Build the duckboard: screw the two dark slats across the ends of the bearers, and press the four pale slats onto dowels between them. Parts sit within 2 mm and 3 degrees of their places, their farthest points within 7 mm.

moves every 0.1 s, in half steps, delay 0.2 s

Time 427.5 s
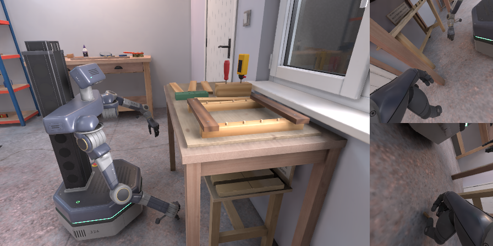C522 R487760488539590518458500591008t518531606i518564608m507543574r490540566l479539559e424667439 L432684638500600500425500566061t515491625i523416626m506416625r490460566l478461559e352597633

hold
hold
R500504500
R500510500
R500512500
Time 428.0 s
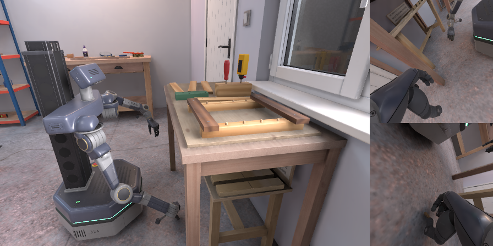C522 R487761488538591518458500591008t518531606i518564608m507543574r490540566l479539559e424667439 L432684638500600500425500566061t515491625i523416626m506416625r490460566l478461559e352597632

R500510500
hold
R500502500
hold
hold
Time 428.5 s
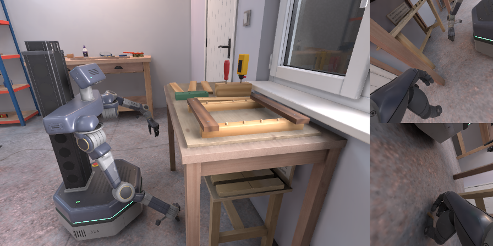C522 R487763488538591518458500591008t518531606i518564608m507543574r490540566l479539559e426666441 L432684638500600500425500566061t515491625i523416626m506416625r490460566l478461559e352597632

Rt500504500i500496500
Rt500505500
Ri500495500
Ri501495500
hold
Rt500501500i501495500
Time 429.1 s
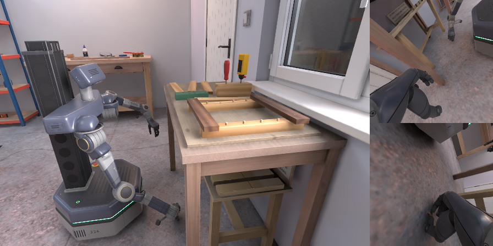C522 R487763488538591518458500591001t518535606i518559608m507543574r490540566l479539559e426666441 L432684638500600500425500566061t515491625i523416626m506416625r490460566l478461559e352597633

Rt500502500i500495500
hold
Rt500500499i500500501
Ri500498499r500500499
Rt501502498i501497498m500500497r500500497l501500497
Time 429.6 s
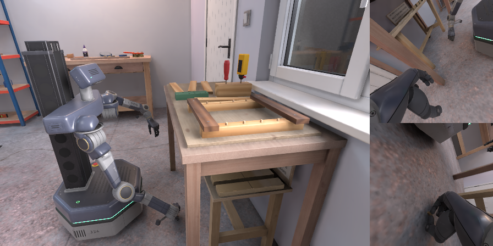C522 R487763488538591518458500591000t517536606i519556608m507543574r490540566l479539559e426666441 L432684638500600500425500566061t515491625i523416626m506416625r490460566l478461559e352597633

hold
Rt501503499i501496499m500500497r500500497
Rt500503499m500500497r500500497l500500498
Rm500500497r500500497l500500498
Rm500500497r500500497l500500498
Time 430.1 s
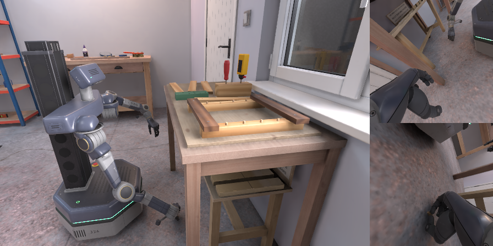C522 R487763488538591518458500591000t518536606i519555608m507544570r490540562l479539556e426666441 L432684638500600500425500566061t515491625i523416626m506416625r490460566l478461559e352597633

Rm500500497r500500497l500501498
hold
hold
Rm500501498r499501499l500501499
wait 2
R499496498r500502499
R499492498
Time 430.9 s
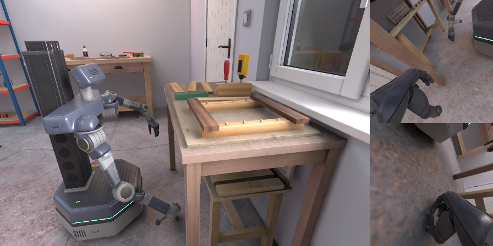C522 R487763488538591518458500591000t518536606i519555608m507545564r490541558l478541553e426666441 L432684638500600500425500566061t515491625i523416626m506416625r490460566l478461559e352597633

R500486500
R501482502t500502499i500498499m500500501r500500501
R500480500m500500502r500499502l501499501
R500482500m500499503l501499502
R500488500r500499502
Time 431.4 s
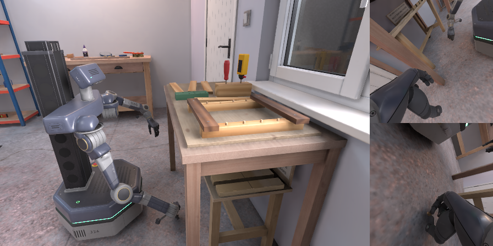C522 R487759488539591518458500591000t517536606i519555608m507545565r490542558l478541553e423667438 L432684638500600500425500566061t515491625i523416626m506416625r490460566l478461559e352597633

hold
R500498500
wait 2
R490496491
R480492482
R470490473
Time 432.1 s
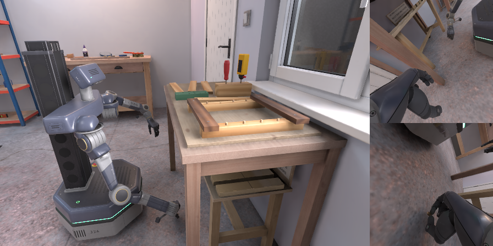C522 R487757487538591518458500591000t517536606i519555608m507544567r490541560l479540554e421667437 L432684638500600500425500566061t515491625i523416626m506416625r490460566l478461559e352597632

R463488465e447510474
R459486460
R456486459
R455486457
R455486457t501503499i500497499
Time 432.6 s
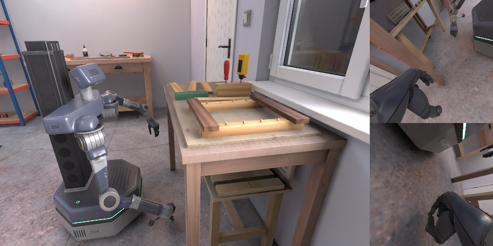C522 R476754477539590518458500591000t517536606i519555608m507544567r490541560l479540554e405671432 L432684638500600500425500566061t515491625i523416626m506416625r490460566l478461559e352597632

R459486460
R463488465t501504498i501496498m500501499r500501499l500501499e455504507
R470490473t501505498r500501498
R479492480t500503499i501497498m500501498l500501498
R489496489i500498499
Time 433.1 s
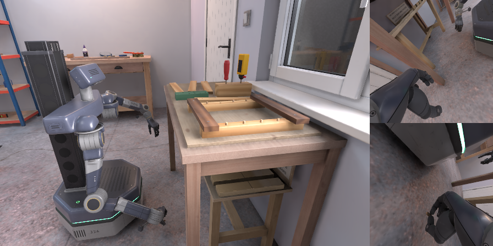C522 R465750468539590518458500591000t518539605i520552607m507544567r490542559l478541554e391673435 L432683638500600500425500566061t515491625i523416626m506416625r490460566l478461559e352597633

Rt500502499r500500499
Rt500502499i500498499m500500499
hold
hold
Rt500501500i500499500
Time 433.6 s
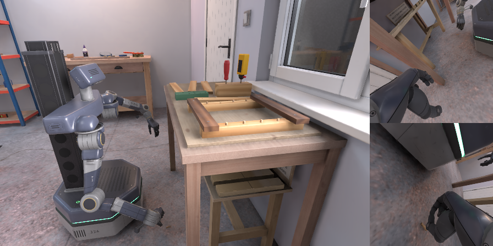C522 R464750466538591518458500591000t518540605i519551607m507545565r490542558l478541552e389673435 L432684638500600500425500566061t515491625i523416626m506416625r490460566l478461559e352597633

R502502499m500500501r500500501l500500501
R510508503497504510500t500498500i500502500m500500502r500500502
R519514505493510520500t500494501i499507500m499501504r500500503l500500503
R526518507491512525500t500492501i499511500m499500505r500499503l501498505
R531520507489514528500t500493501r500499503l500499503
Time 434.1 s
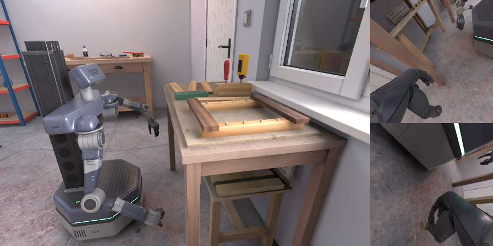C522 R466752467532594514461499592000t518538605i519554607m507545567r490542560l478541554e395672432 L432684638500600500425500566061t515491625i523416626m506416625r490460566l478461559e352597633

R531520507489514528500m500500503
R532520509491514527500m500500502r500500502l500500502
R524524508491514525500m500500502r500500502
R517524506492512523500r500500502
R508514503494506513500m500500502r500500502
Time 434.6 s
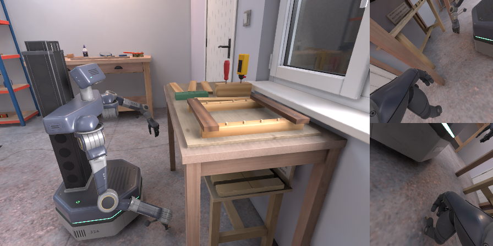C522 R473758468509600503473499596008t518531606i518563607m506545571r490541563l478540558e418666430 L432684638500600500425500566061t515491625i523416626m506416625r490460566l478461559e352597633

R503504501l501499501
R500500500500500500500m500499501r500499501
Rm500499501
hold
hold
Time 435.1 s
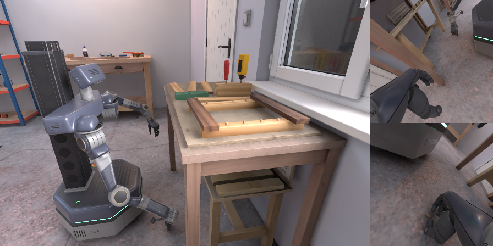C522 R474760468500600500477500597007t518531606i518563607m506544574r490540566l479539560e423665433 L432684638500600500425500566061t515491625i523416626m506416625r490460566l478461559e352597632

R500506500502506499500
R500512500500510500500
R500514500500508500500
R500510500
R500508500
hold
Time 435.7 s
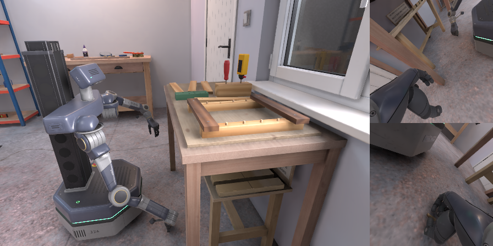C522 R474763468500600500483500598007t518531606i518563607m506543574r490540566l479539560e423665434 L432684638500600500425500566061t515491625i523416626m506416625r490460566l478461559e352597633

hold
R500500500
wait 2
Rt500505500i500496501
hold
Ri500496500
Ri500495500
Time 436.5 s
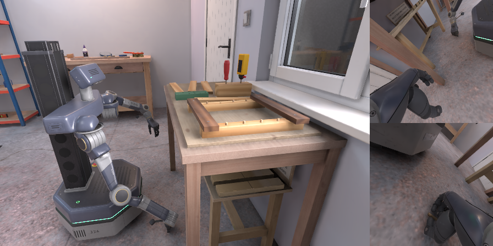C522 R474764468500600500483500598002t518535606i518561608m506543574r490540566l479539560e424665435 L432684638500600500425500566061t515491625i523416626m506416625r490460566l478461559e352597633

Ri500495500
Rt500501500i501495500
Rt500502500i501495500
Rt500503500i501495500
Rt500499500i500499500
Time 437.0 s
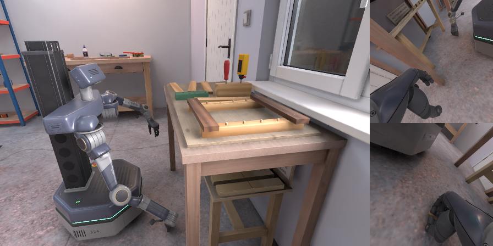C522 R474763469500600500483500598000t518537607i519556608m506543574r490540566l479539560e424665435 L432684638500600500425500566061t515491625i523416626m506416625r490460566l478461559e352597633

Rt500501498i500498498m500500499r500500499l500501499
Rt500502497i500497497m500500497r500500497l500500497
Rt500504498i500496498l501500497
Rm500500497r500500497l501500497
Rm500500497r500500497l501501497
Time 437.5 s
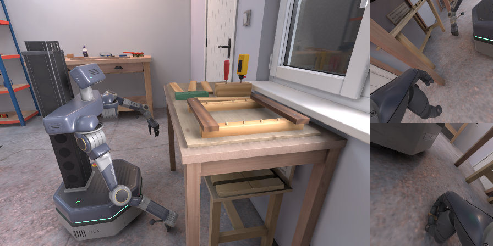C522 R474764468500600500483500598000t518537605i519555607m506544571r490540563l479539557e424665435 L432684638500600500425500566061t515491625i523416626m506416625r490460566l478461559e352597633

Rm500500497
Rm500500497r500500497l500500498
Rm500500497r500501498l500500498
hold
Rm500501498r499501499l500501499
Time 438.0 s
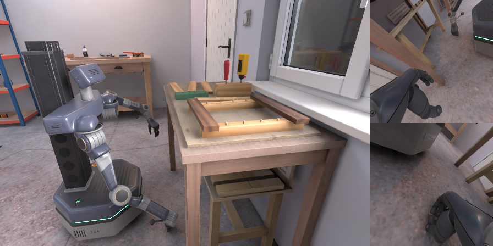C522 R474764468500600500483500598000t518537606i519555607m506544566r490541559l479540553e424665434 L432684638500600500425500566061t515491625i523416626m506416625r490460566l478461559e352597633

hold
Rm500501499r499501499
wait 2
R499504498507500502500
R500506500512500502500
R500506500509500501500
hold
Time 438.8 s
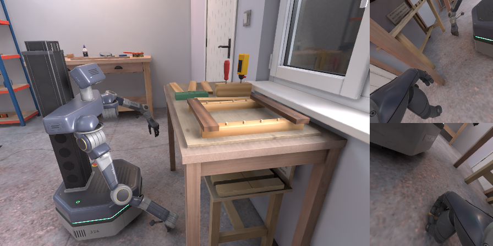C522 R474764468499600505483494598000t518537605i519555607m506545565r490541558l479541553e426665436 L432684638500600500425500566061t515491625i523416626m506416625r490460566l478461559e352597633

hold
R500498500
R500492500
R498486501
R498482501
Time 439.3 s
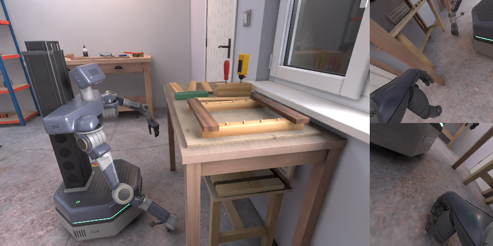C522 R474763468499600506483494598000t518537605i519555608m506545565r490541558l479541553e426665436 L432684638500600500425500566061t515491625i523416626m506416625r490460566l478461559e352597633

R500480500
R500482500
R500488500
R500492500
hold
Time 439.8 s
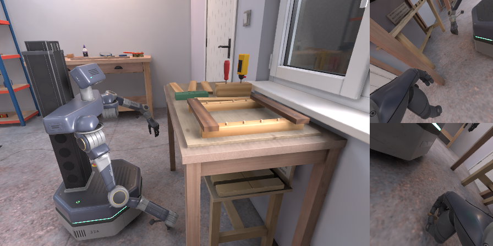C522 R474759468499600506483494598000t518537606i519555608m506545565r490541558l479541553e422666433 L432683638500600500425500566061t515491625i523416626m506416625r490460566l478461559e352597632

hold
hold
R488496498
R479490495e472506483
R474488495
R474488493
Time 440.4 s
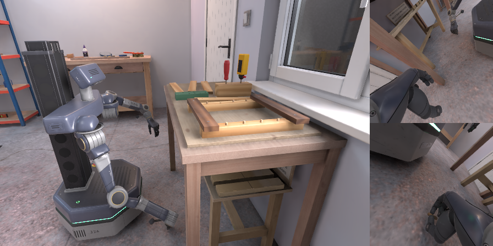C522 R472758468499600506483494598000t518537606i519555608m506545565r490541558l479541553e418666431 L432683638500600500425500566061t515491625i523416626m506416625r490460566l478461559e352597633

R472488494
R472486494
R473488496
R476490494
R486494497
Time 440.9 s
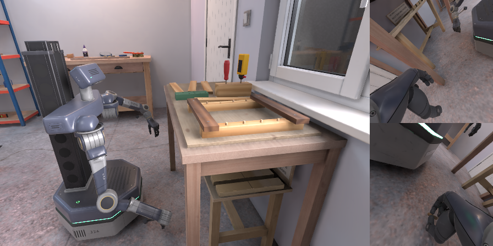C522 R465754467499600506483494598000t518537606i519555608m506545565r490541558l479541553e407669429 L432684638500600500425500566061t515491625i523416626m506416625r490460566l478461559e352597633

hold
Rt501502500i501496498r500501499l500501499
hold
hold
R500496500 L500494500
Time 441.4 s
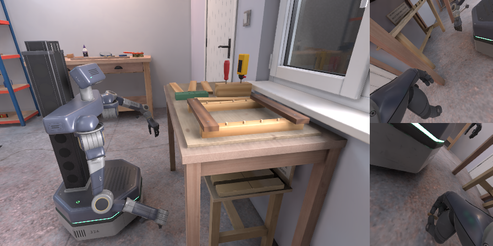C522 R462753466499600506483494598000t518537606i519554608m506545565r490542557l478541552e405670429 L432684638500600500425500566061t515491625i523416626m506416625r490460566l478461559e352597633

R500488500t500504499e501486497 L500486500e500488500
R500478500e503476497 L499478498e500478500
R500472500e502468499 L499472498e500472500
R498466501e500464500 L499464498e500466500
R500458500e500460500 L500456500e500460500
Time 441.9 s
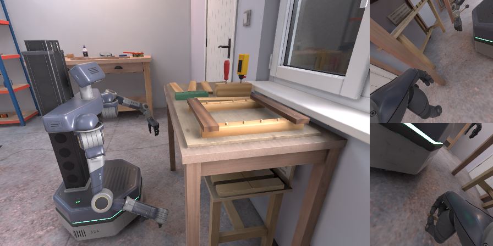C522 R462749466499600506483494598000t518537607i519554608m506545565r490542557l478542552e405665429 L432679638500600500425500566061t515491625i523416626m506416625r490460566l478461559e352593632

R500450500e497460499 L498450501e500456500
R499450498e496460500 L498450501e499454498
R500454500e498460501 L499454498e500456500
R500460500e500460500 L499458498e500460500
R500460500e502460499 L500460500e500462500
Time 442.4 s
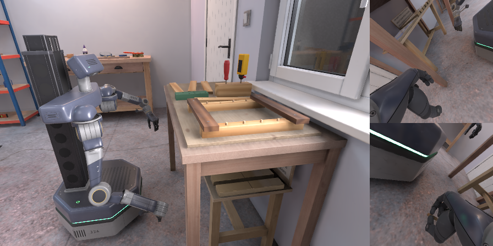C522 R462737466499600506483494598000t518537607i519554608m506545565r490542557l478542552e404654429 L432667639500600500425500566061t515491625i523416626m506416625r490460566l478461559e352580632

R500460500e500460500 L500458500e500462500
R500462500e502460499 L499460498e500462500
R499460498e500460500 L499460498e500460500
R499460498e500460500 L499460498e503460501
R500460500e500460500 L500458500e500460500
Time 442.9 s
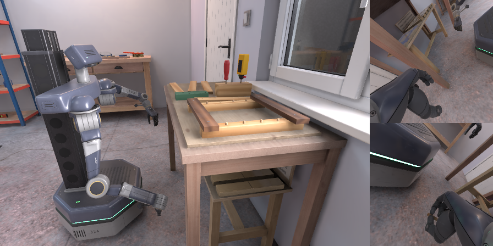C522 R462725466499600506483494598000t518537607i519554608m506545565r490542557l478542552e404643428 L432655638500600500425500566061t515491625i523416626m506416625r490460566l478461559e352569632

R500460500e500460500 L500458500e500462500
R500460500e502460499 L497460499e500462500
R500460500e500460500 L497460499e500460500
R498460501e500460500 L499460498e502460499
R498458501e500460500 L500458500e502460499
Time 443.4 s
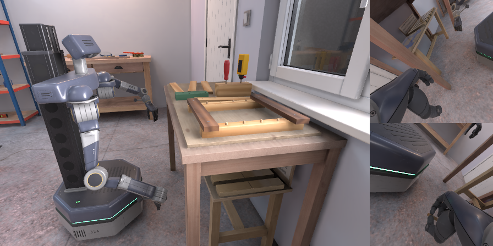C522 R462714466499600506483494598000t518537607i519554608m506545565r490542557l478542552e404632428 L432644638500600500425500566061t515491625i523416626m506416625r490460566l478461559e351558632

R500460500e500460500 L500458500e502460499
R499460498e500460500 L499458498e500460500
R499462498e503460501 L499462498e500462500
R500462500e503460501 L500460500e500462500
R500462500e502460499 L500460500e500460500
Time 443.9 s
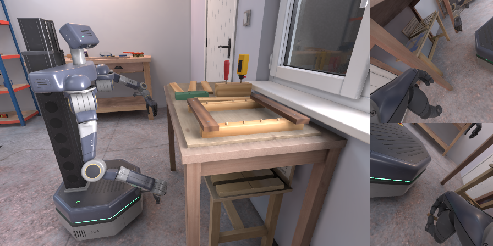C522 R462704466499600506483494598000t518537607i519554608m506545565r490542557l478542552e404620428 L432634638500600500425500566061t515491625i523416626m506416625r490460566l478461559e352547632

R500458500e500460500 L497458499e500460500
R500458500e500460500 L497456499e500458500
R498460501t500504497e500460500 L499458498e500460500
R499460498e500460500 L499460498e503460501
R499460498e502460499 L499460498e503462501
